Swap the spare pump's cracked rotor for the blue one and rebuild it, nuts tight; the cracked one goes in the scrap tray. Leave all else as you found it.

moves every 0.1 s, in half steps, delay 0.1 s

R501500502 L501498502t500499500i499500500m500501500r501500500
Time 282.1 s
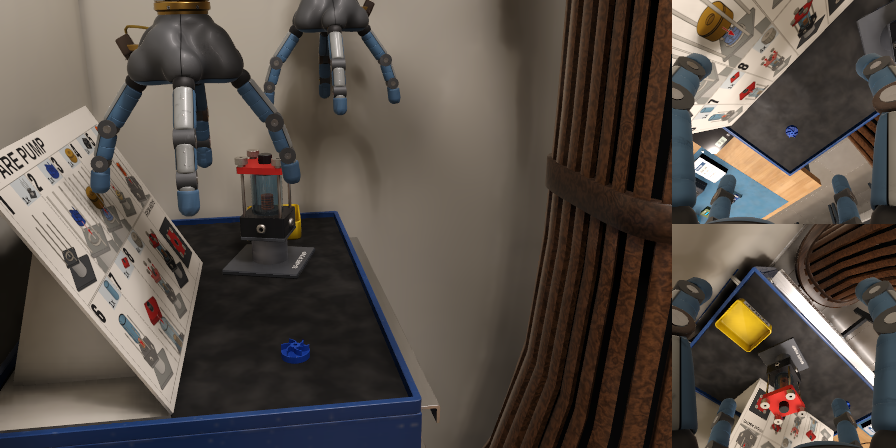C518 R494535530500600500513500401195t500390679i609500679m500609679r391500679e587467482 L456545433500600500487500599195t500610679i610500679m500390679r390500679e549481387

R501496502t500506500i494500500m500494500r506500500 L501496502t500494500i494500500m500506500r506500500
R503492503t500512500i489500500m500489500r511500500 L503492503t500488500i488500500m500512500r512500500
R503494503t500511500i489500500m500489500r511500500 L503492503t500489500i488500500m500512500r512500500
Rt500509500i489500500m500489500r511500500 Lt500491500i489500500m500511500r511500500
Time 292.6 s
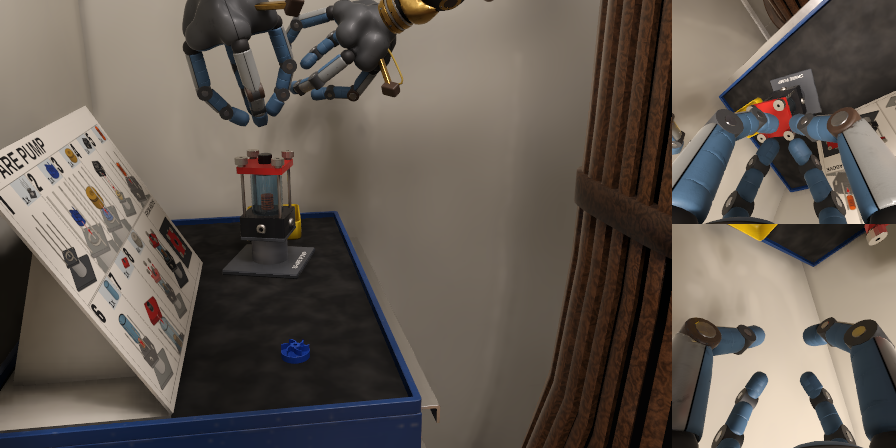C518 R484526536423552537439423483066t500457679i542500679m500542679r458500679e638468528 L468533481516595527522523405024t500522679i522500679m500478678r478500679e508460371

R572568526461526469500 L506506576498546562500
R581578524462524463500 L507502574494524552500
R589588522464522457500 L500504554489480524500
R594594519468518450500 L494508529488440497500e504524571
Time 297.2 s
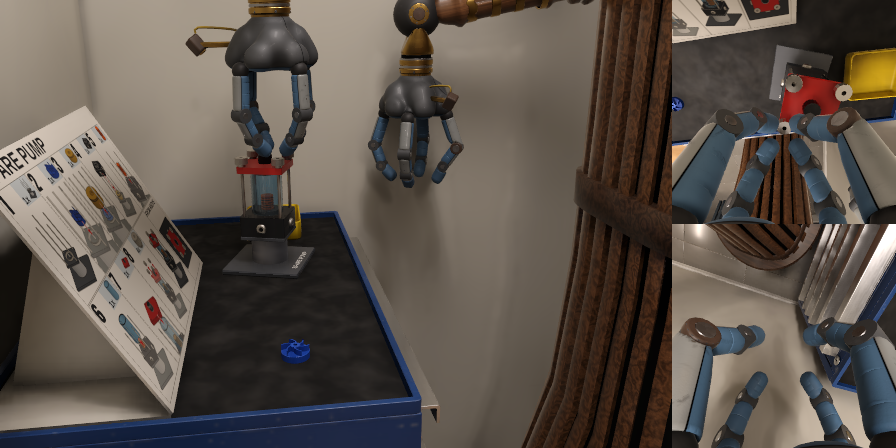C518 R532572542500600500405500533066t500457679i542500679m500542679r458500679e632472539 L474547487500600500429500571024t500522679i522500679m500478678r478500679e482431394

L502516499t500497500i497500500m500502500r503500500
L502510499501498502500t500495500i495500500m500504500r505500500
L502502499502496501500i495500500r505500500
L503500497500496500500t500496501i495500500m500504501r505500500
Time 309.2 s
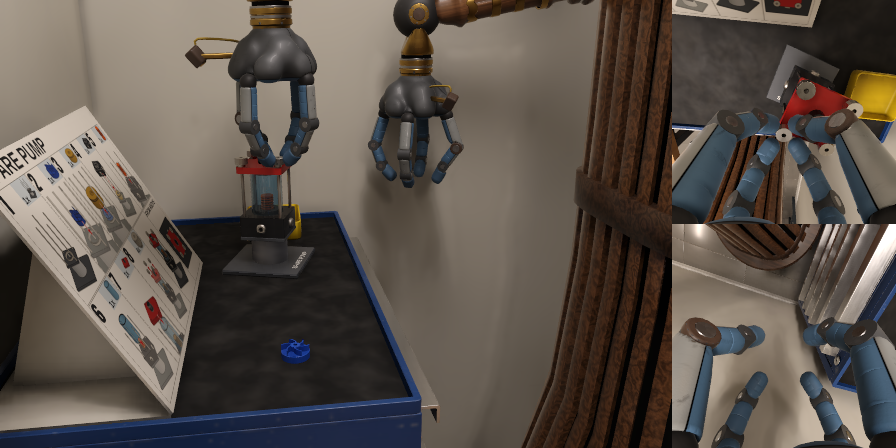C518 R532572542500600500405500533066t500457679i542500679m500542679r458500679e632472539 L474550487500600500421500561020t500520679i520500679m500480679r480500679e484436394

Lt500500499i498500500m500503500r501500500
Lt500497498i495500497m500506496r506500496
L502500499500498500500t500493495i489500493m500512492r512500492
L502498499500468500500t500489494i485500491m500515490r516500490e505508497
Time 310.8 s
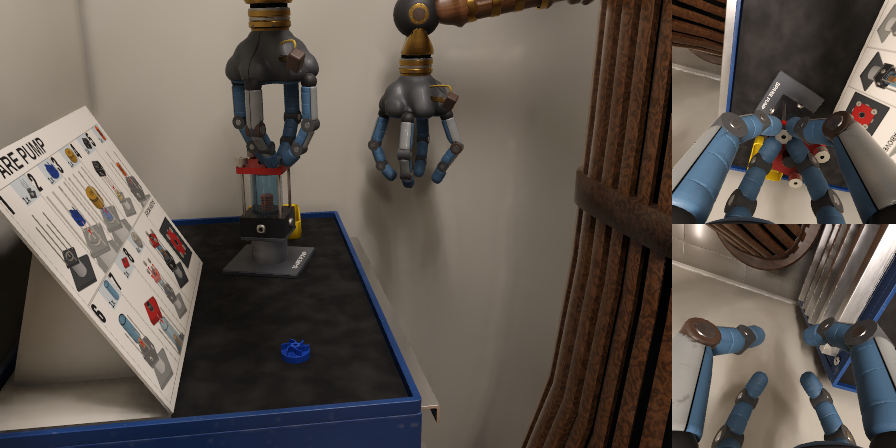C518 R532572542500600500405500533066t500457679i542500679m500542679r458500679e632472539 L474551487501600501472501404014t500517678i517500678m500483679r483500678e505463389

L502496499500390500500
L502496499500388500500e555546519
L502496499499388502500
L502496499499388502500
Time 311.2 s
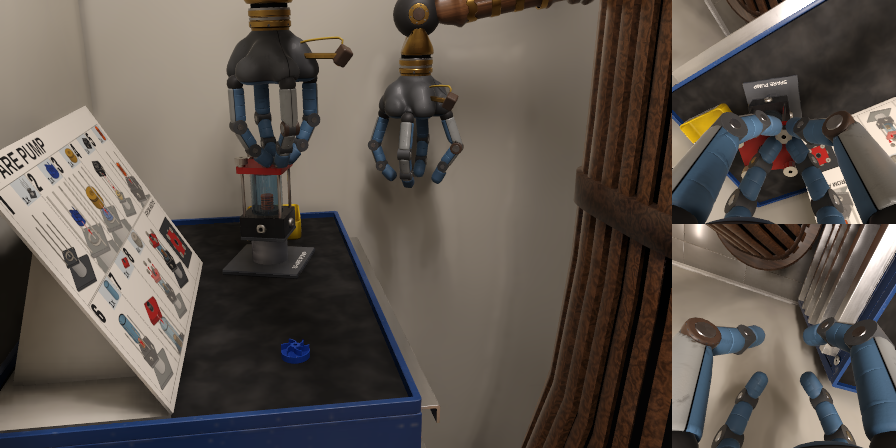C518 R532572542500600500405500533066t500457679i542500679m500542679r458500679e632472539 L474551487501600500553500415014t500517678i517500678m500483678r483500678e517473392

L502496499500388500500e552534530
L502496499500388500500
L502496499499390502500
L502496499498392501500e538522529
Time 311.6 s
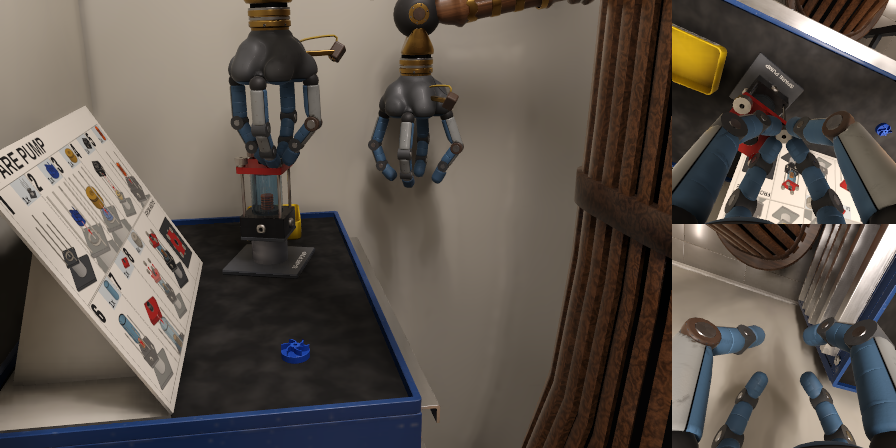C518 R532572543500600500405500533066t500457679i542500679m500542679r458500679e632472539 L474551487501600501599499484014t500517678i517500678m500483678r483500678e529481399

L502496499498394501500
L502496499499396502500e531514523
L502496499499396502500t500492495r513500493
L502496499499398502500t500496498i494500497m500507497r506500497
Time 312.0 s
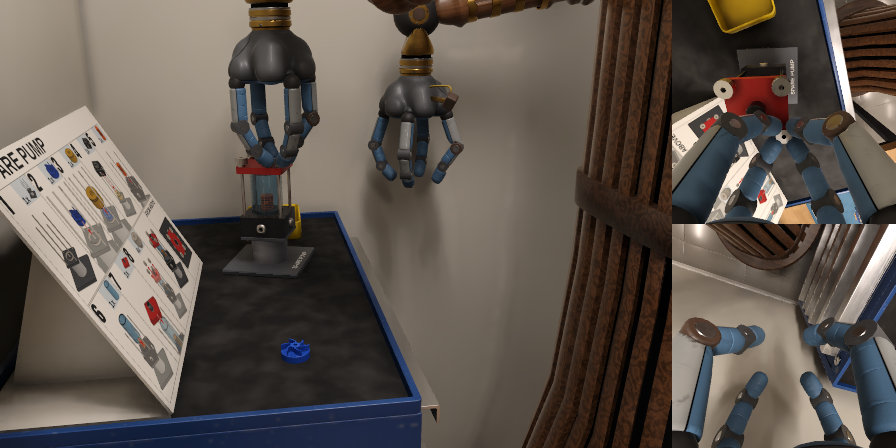C518 R532572543500600500405500533066t500457679i542500679m500542679r458500679e632472539 L474551487501600500579500561014t500517678i517500678m500483678r483500678e538486405

L502496499499398502500t500501500i501500500m501500500r500499500
L502496499500430500500m500499500r499500500e510504509
L502492499500510500500t500501500i502500500m500499500r499500500
L502488499501576502500t500502499i501500499m499498499r498501499
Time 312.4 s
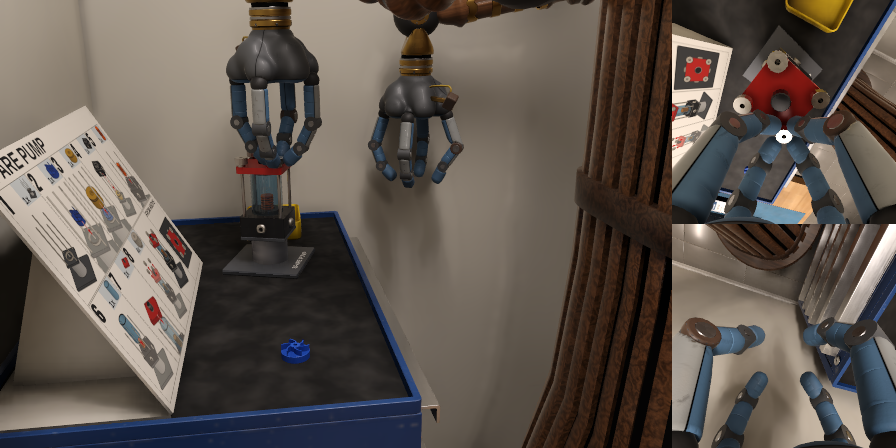C518 R532572542500600500405500533066t500457679i542500679m500542679r458500679e632472539 L474550487501600500522500598018t500519679i519501679m500481679r481500679e542487409

L503490497502600501500t500503499i503500499m500497499r497500499e477490477
L505494497500604500500t500503500i504500500m500496500r496500500e467486475
L502496499500604500500t500503501
L502496499500606500500
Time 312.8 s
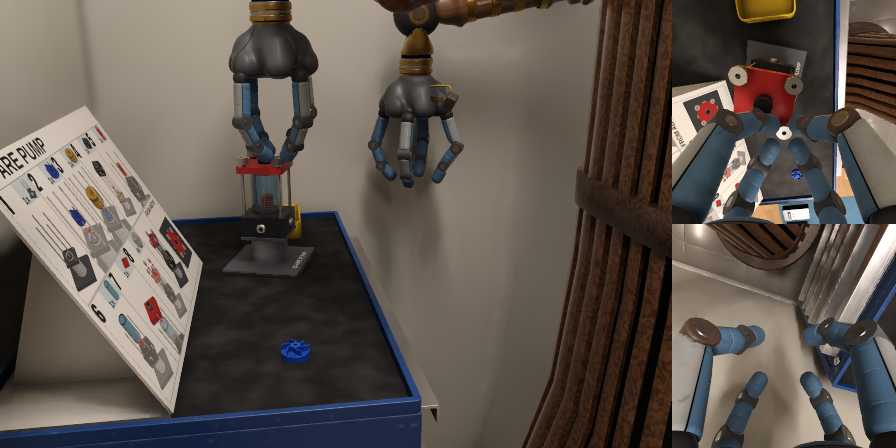C518 R532572542500600500405500533066t500457679i542500679m500542679r458500679e632472539 L474549487500600500578500563023t500521678i521501678m499479678r479500678e538486404

L502498499500608500500e456478472
L502498499500610500500m501499500
L501498496501610498500t500501500
L503498497501610498500e442466470
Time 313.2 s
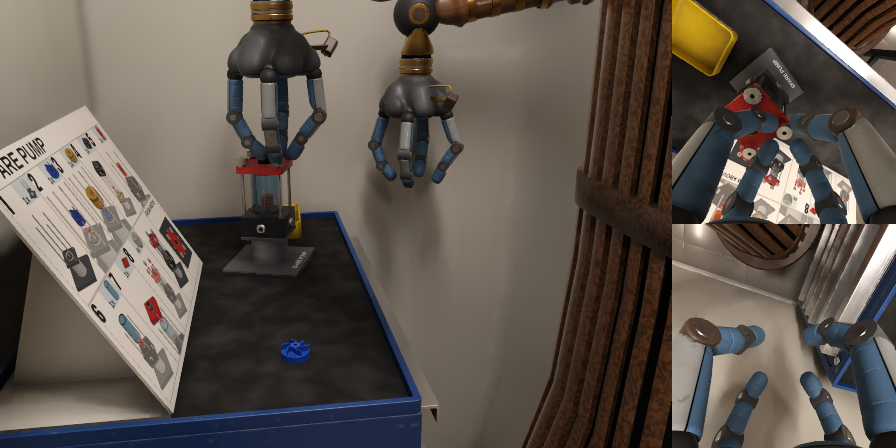C518 R532572543500600500405500533066t500457679i542500679m500542679r458500679e632472539 L474549487499600500599501485026t500523679i523501678m500477679r477500679e529481398

L503498497500612500500
L502498499500612500500i501499500
L502498499501610498500e440452478
L502498499501610498500
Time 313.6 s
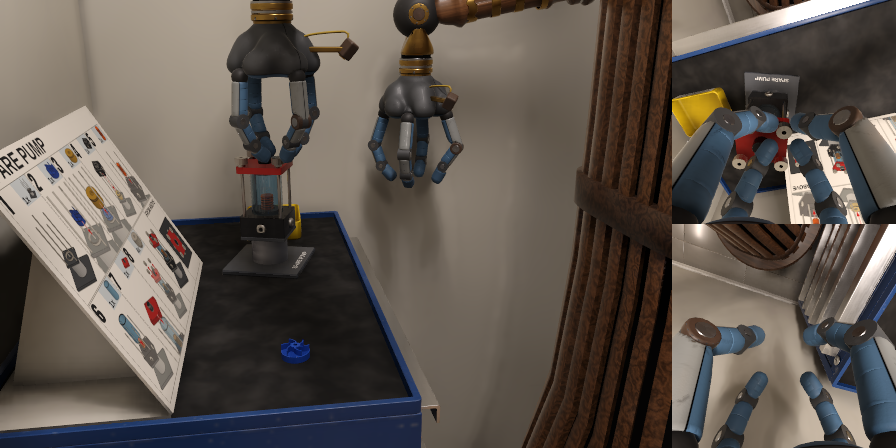C518 R532572542500600500405500533066t500457679i542500679m500542679r458500679e632472539 L474549487499600500554500416027t500524679i523500678m500477679r477500679e517474392

L502498499500612500500
L502498499501612498500e441444488
L503496497501612498500
L503496497500610500500
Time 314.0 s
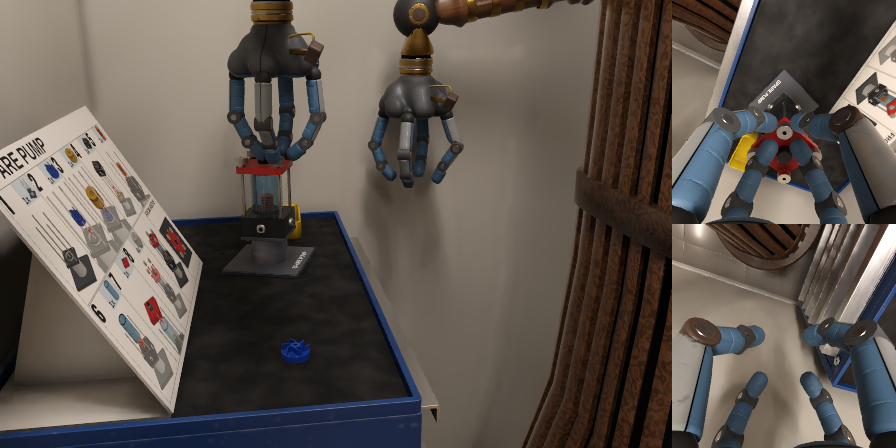C518 R532572542500600500405500533066t500457679i542500679m500542679r458500679e632472539 L474549487500600500472500404027t500524679i524500678m500477679r477500679e504462389

L502498499500606500500
L502498499501606498500e453444504
L502498499501606498500
L502498499500604500500
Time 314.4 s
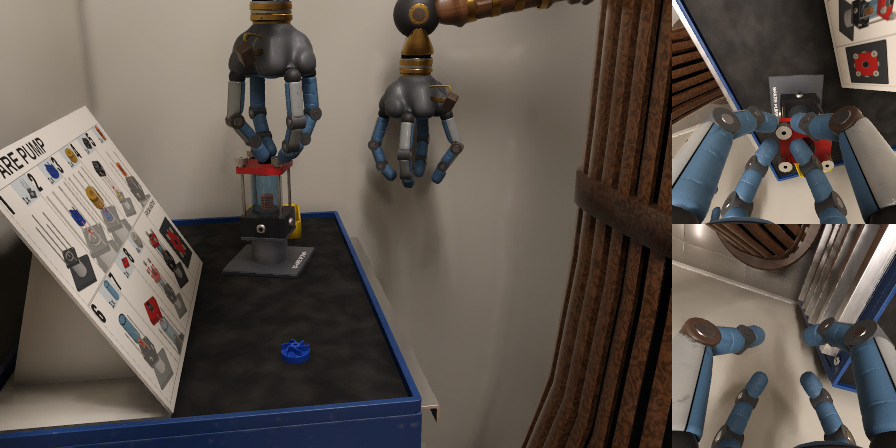C518 R532572542500600500405500533066t500457679i542500679m500542679r458500679e632472539 L474549487500600500410500456027t500524679i524500678m500477679r477500679e494450389

L502500499500602500500
L502504499501602498500t500496500i497500500m500504500r504500500e469452515
L501506496502602499500i496500500m500505500r505500500
L503506497502594501500t500495500
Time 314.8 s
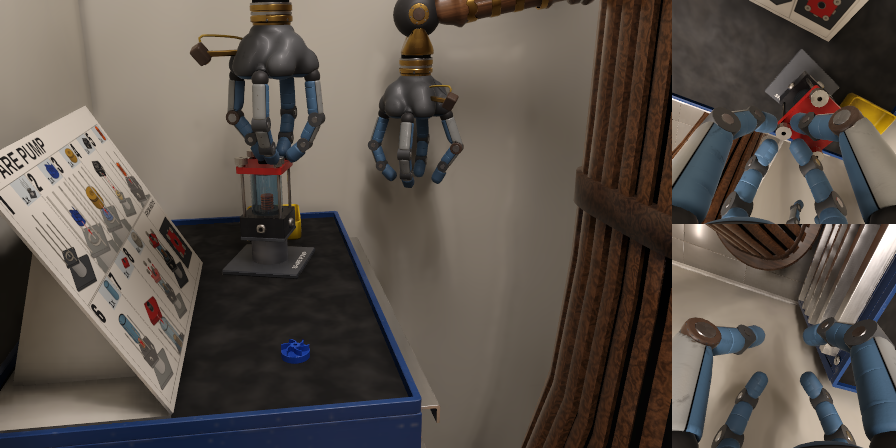C518 R532572542500600500405500533066t500457679i542500679m500542679r458500679e632472539 L474549487500600500405500533026t500523679i523500678m500477679r477500679e486439392

L503504497500558500500t500495500i496500500m500505500r505500500
L502500499500520500500t500495500i496500500m500505500r505500500
L502498499t500499500i496500500m500505500r500499500
Lt500501500i495500500m500500499
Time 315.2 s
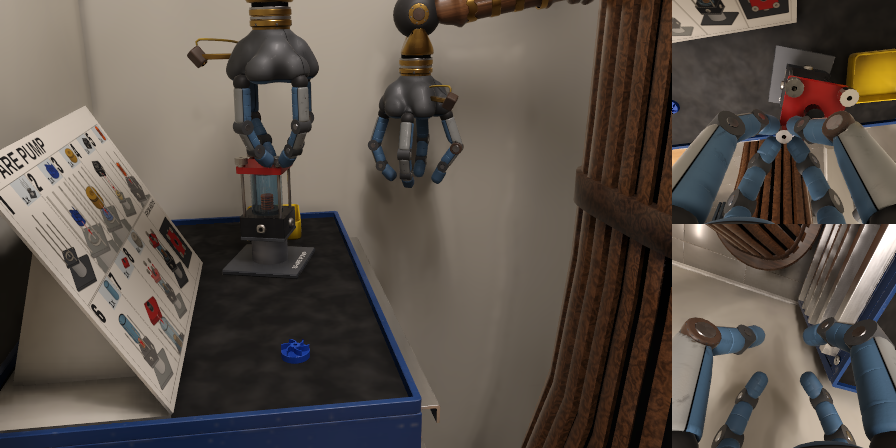C518 R532572543500600500405500533066t500457679i542500679m500542679r458500679e632472539 L474550487500600500430500571016t500518679i519500679m500482680r482500680e483434394

L502500499500492500500t500496498i497500498m500506497r506500497
L502500499500456500500t500491496i492500495m500511494r513500494e507514496
L502498499500418500500t500491496i492500495m500513494r514500494
L502498499500402500500t500492495i490500494m499513493r513501493
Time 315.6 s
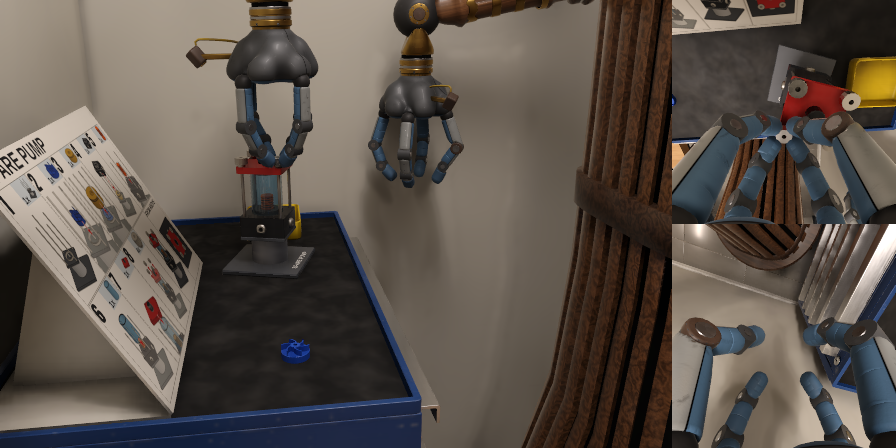C518 R532572542500600500405500533066t500457679i542500679m500542679r458500679e632472539 L474551487500600500420500560014t500517679i517500679m501483679r483500679e484436393

L503498497500398500500t500491495i488499493m498514492r514501492
L503498497500396500500t500490494i486499492m497516491r515502491
L502498499499396502500t500490495e536546491
L502498499499394502500i487498493
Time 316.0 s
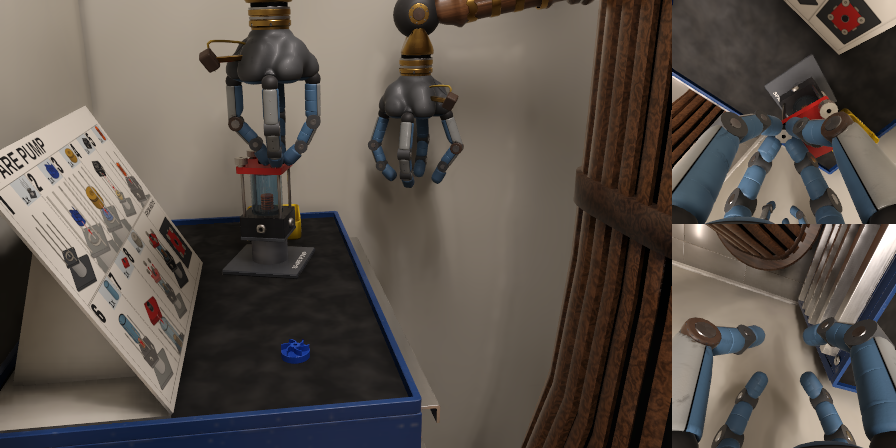C518 R532572542500600500405500533066t500457679i542500679m500542679r458500679e632472539 L474551487501600500401501488013t500516678i517501678m501483679r484500679e491447390

L502498499500394500500r515502492
L502498499500394500500e542550499
L502498499499394502500
L502498499499394502500
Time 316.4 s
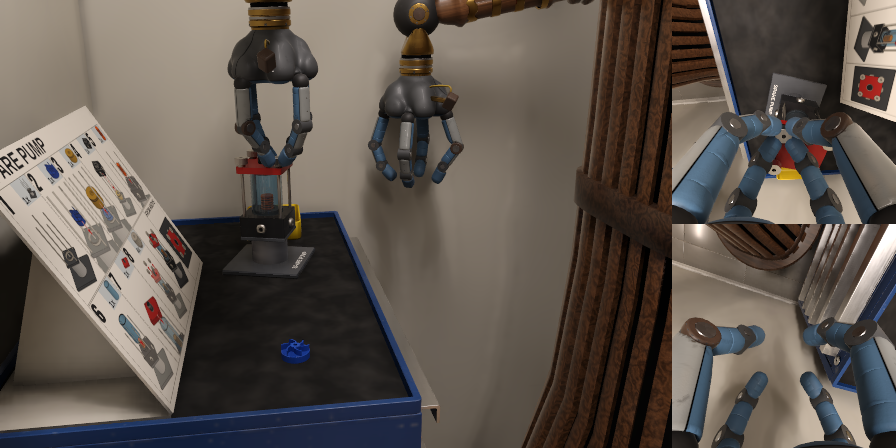C518 R532572542500600500405500533066t500457679i542500679m500542679r458500679e632472539 L474551487501600500440501420013t500516679i517500678m501483679r484500679e500458389

L502498499500392500500e551548510
L502498499500390500500
L502498499500388500500
L504498499500388500500e554546521
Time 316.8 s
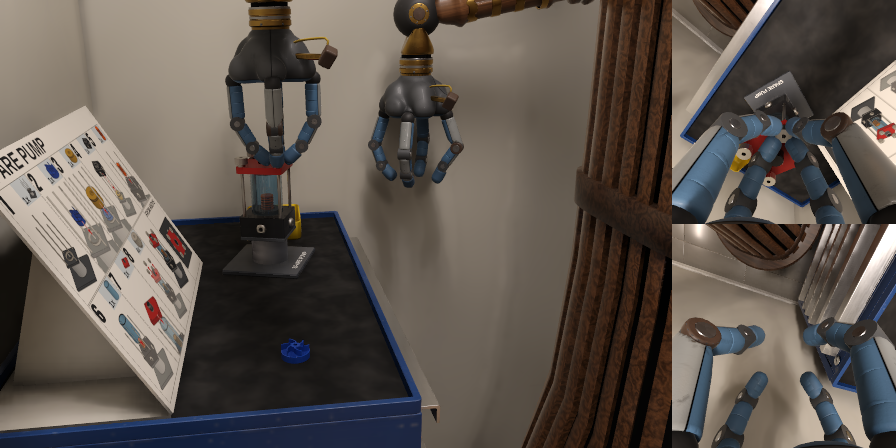C518 R532572542500600500405500533066t500457679i542500679m500542679r458500679e632472539 L474550487500600500529500404013t500516679i517500678m501484679r484500679e515472391

L504498499499388502500i487498492m496515492r515502492
L502498499499388502500
L502498499500388500500e552532530
L502498499500390500500
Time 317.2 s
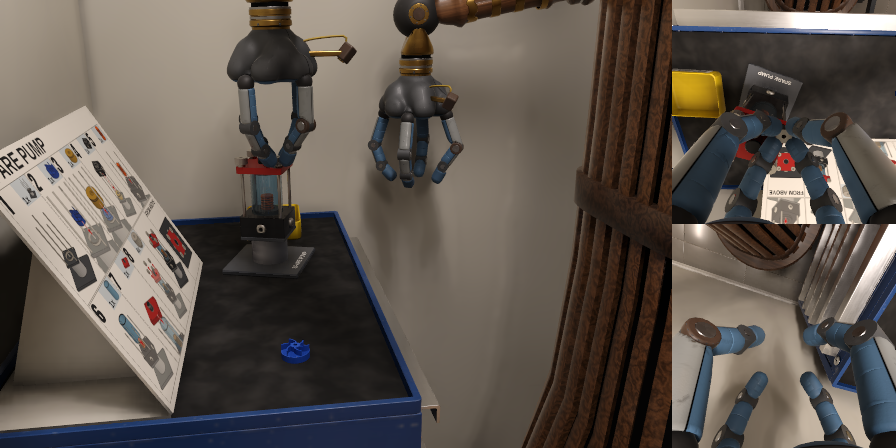C518 R532572542500600500405500533066t500457679i542500679m500542679r458500679e632472539 L474550487500600500587500450013t500516679i517500678m501484679r484500679e525479396

L502498499499390502500
L502498499499392502500e538520529
L502498499500394500500
L502498499500396500500
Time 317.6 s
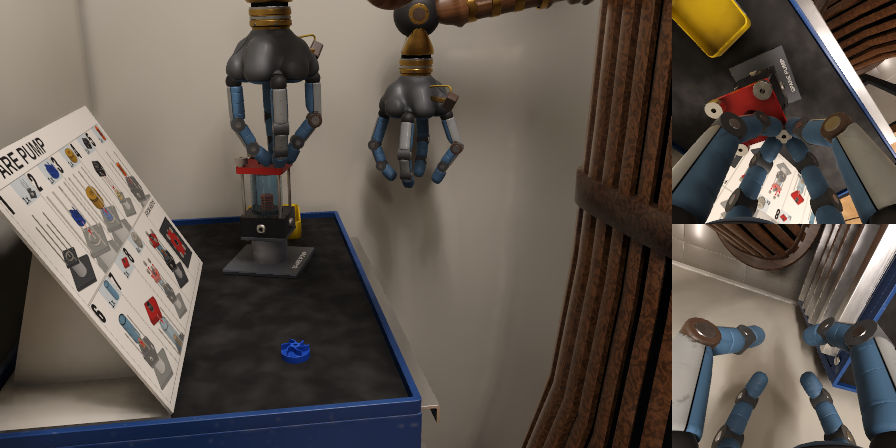C518 R532572543500600500405500533066t500457679i542500679m500542679r458500679e632472539 L474550487500600500595500531013t500516679i517500678m500484679r484501679e535484402

L502498499499398502500t500491495i490498495m498512494r513502493
L502498499499398502500t500497498i496499498m499505498r505501498e522510518
L502498499499398502500t500501500i500501500m499500500r500499500
L502496499499452502500i501500500m500499500r499500500
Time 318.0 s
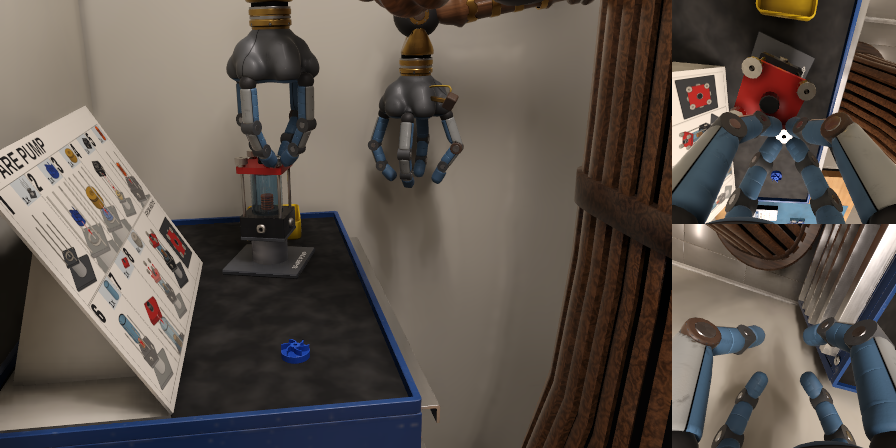C518 R532572542500600500405500533066t500457679i542500679m500542679r458500679e632472539 L474550487501600500544500590014t500517679i517500678m500483679r483501679e541487407

L502492499500536500500t500501500i502500500m500498500r499500500
L502488499500588500500t500502499i502500499m500498499r498500499e476492481
L502490499500602500500t500505499i505500499m500495499r495500499e471490476
L503494497500604500500t500505500i505500500m500495499r493500499e471488476
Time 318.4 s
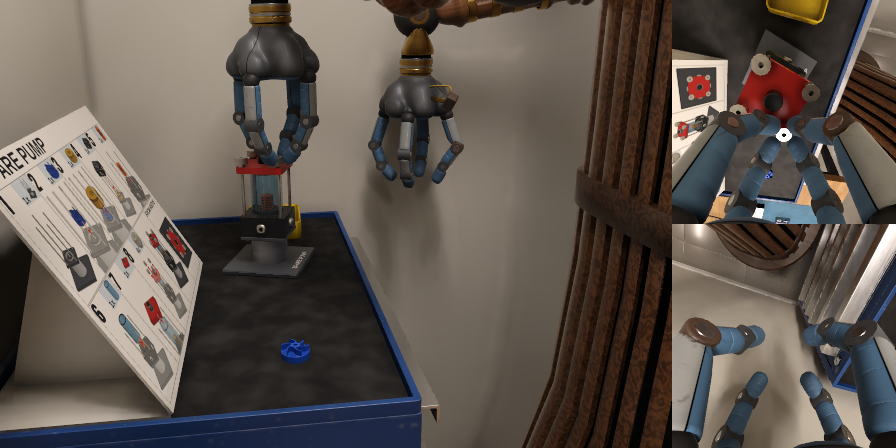C518 R532572543500600500405500533066t500457679i542500679m500542679r458500679e632472539 L474549487500600500553500585018t500519679i519500678m500481680r481501680e540487407

L503496497500604500500i503500501r495500500
L502496499500606500500m500498500e464482474
L502498499501608498500i501500501r500499500
L501498498501610498500e451472468
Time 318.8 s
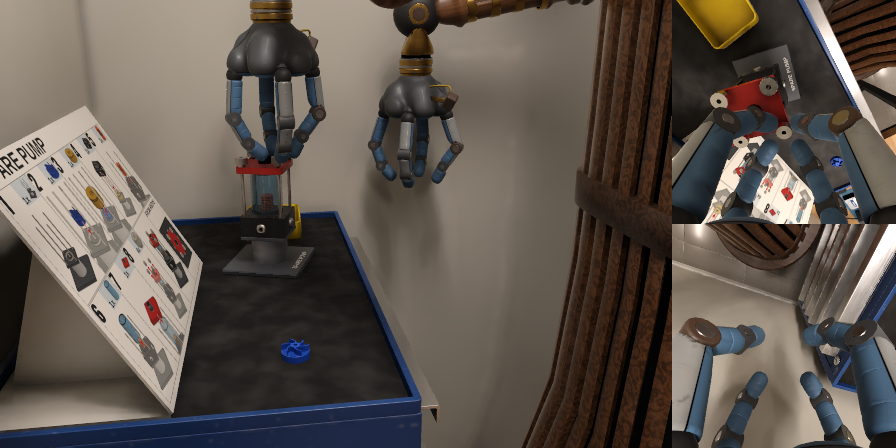C518 R532572542500600500405500533066t500457679i542500679m500542679r458500679e632472539 L474548487499600500598501521027t500523679i523500678m500476679r476501679e534484402

L502498499501610498500
L502498499500612500500e444464468
L503498497500612500500
L503498497501610498500
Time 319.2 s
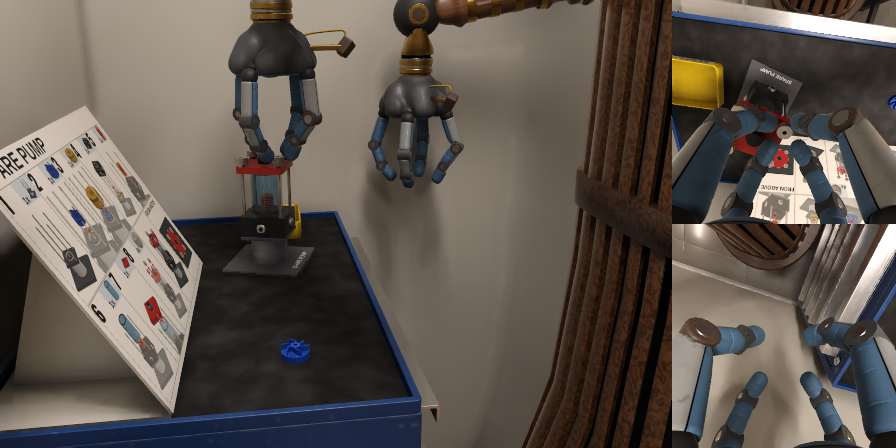C518 R532572542500600500405500533066t500457679i542500679m500542679r458500679e632472539 L474548487499600500580500441028t500524679i524500679m500476679r476500679e522477395

L502498499501610498500e440452478
L502498499501612498500
L501498498501612498500
L502498499501612498500e443444489
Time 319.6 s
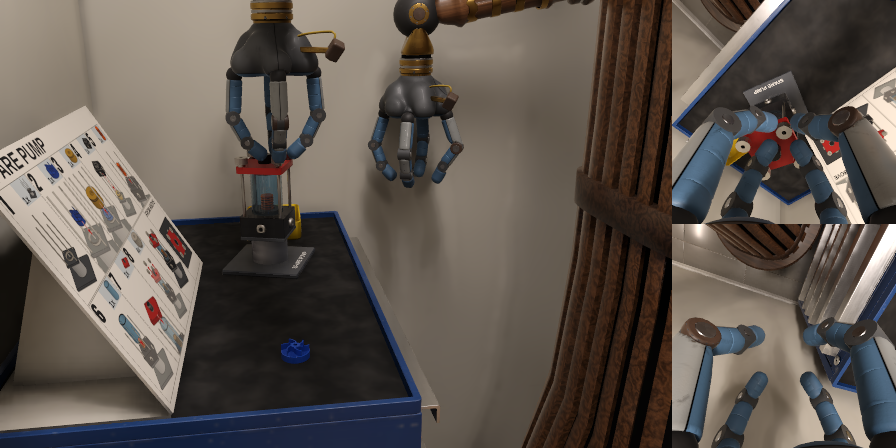C518 R532572542500600500405500533066t500457679i542500679m500542679r458500679e632472539 L474548487500600500497500400028t500524679i524500679m500476679r476500679e507465389

L502498499500610500500
L502498499500608500500
L503496497501606498500
L503496497501606498500e454444502
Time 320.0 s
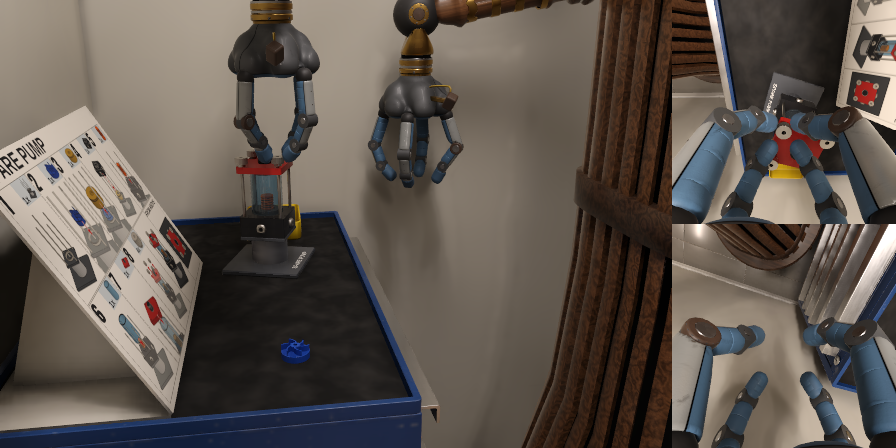C518 R532572542500600500405500533066t500457679i542500679m500542679r458500679e632472539 L474549487499600499431499428028t500524679i524500679m500476679r476500679e498455389

L502498499502606499500
L502500499501604498500
L502502499500602500500t500499500
L502504499502602501500t500495500i495500500m500505500r505500500e469452515
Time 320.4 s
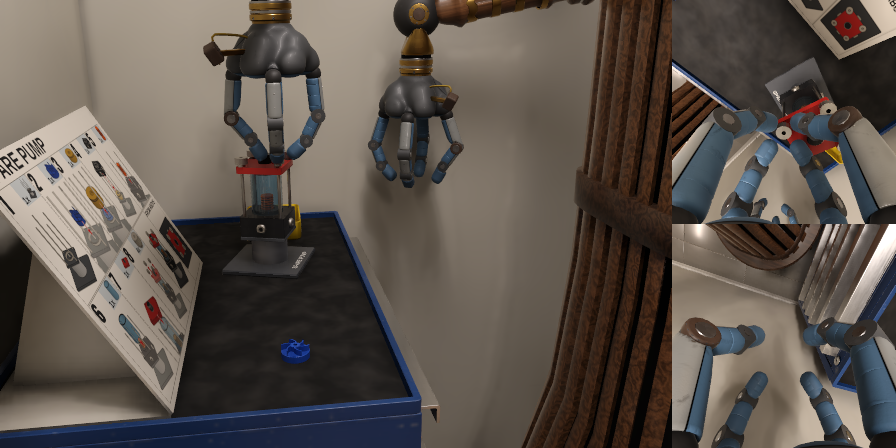C518 R532572542500600500405500533066t500457679i542500679m500542679r458500679e632472539 L474549487500600500400500510028t500524679i524500679m500476679r476500679e487442391

L503506497500602500500
L503506497500586500500t500495500r505500500
L502502499501546498500t500495500i495500500m500505500r506500500
Lt500495500i495500500m500505500r506500500
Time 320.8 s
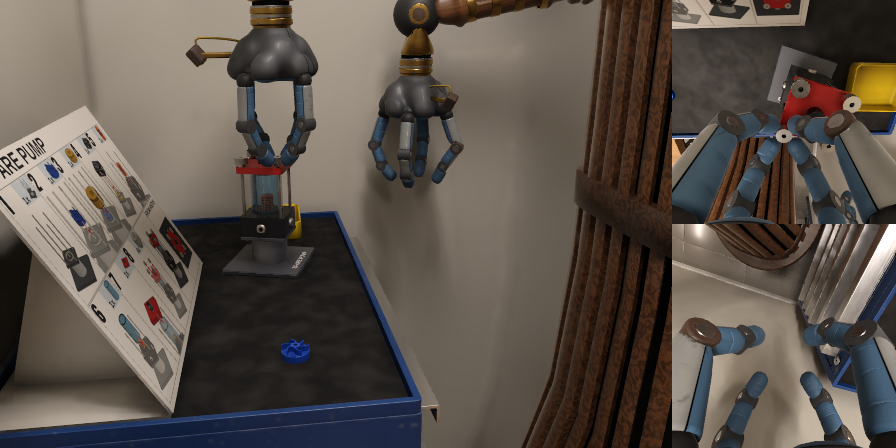C518 R532572543500600500405500533066t500457679i542500679m500542679r458500679e632472539 L474550487500600500426500567019t500519679i520500679m500480679r480500679e483435394

L502498499502500501500t500500499i495500500m500505500r506500500
Lt500497498i497500498m500504498r504501498
Lt500493496i492500495m500509494r509501494
L502500499500484500500t500489495i487500492m500514492r515500491
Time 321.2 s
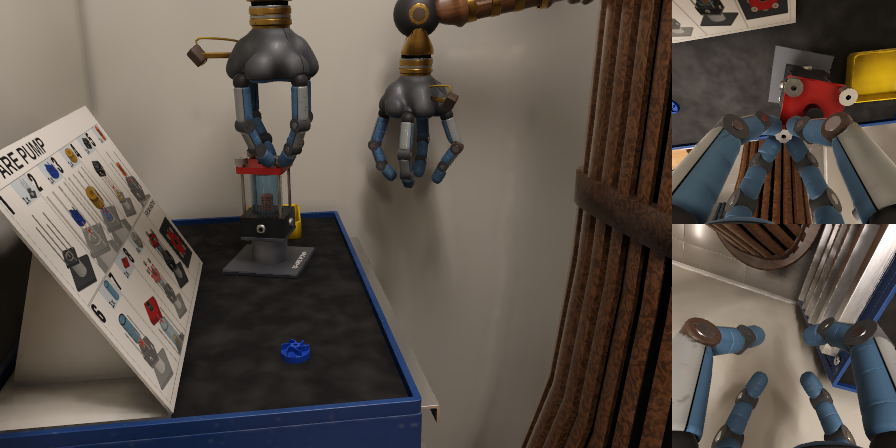C518 R532572542500600500405500533066t500457679i542500679m500542679r458500679e632472539 L474550487500600500430500571016t500518679i517500680m500482680r482500681e483434394

L502500499500444500500t500488494i485499491m500515491r516500490
L502498499500412500500e522536487
L505498497500398500500i486500492
L505498497500394500500r515501492
